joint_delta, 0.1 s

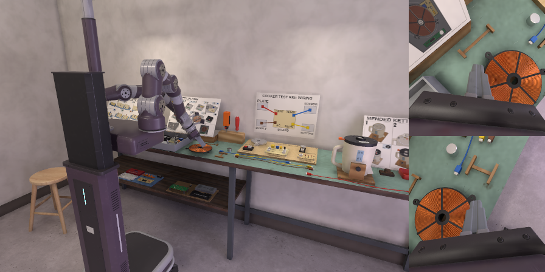R joints -9 13 91 45 112 -33 123, 487 -235 77, 34 -46 -82, -81 -59 -1, 0. L joints -22 79 1 50 -137 -25 -67, 646 -113 75, 34 -45 -83, -80 -60 0, 0. Torso joints 717. Base. Camera -791 -884 575, 85 43 -29, 45 -90 -1

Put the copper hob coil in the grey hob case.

R502539487493477512528500 L496528494476496498503501 B500500500
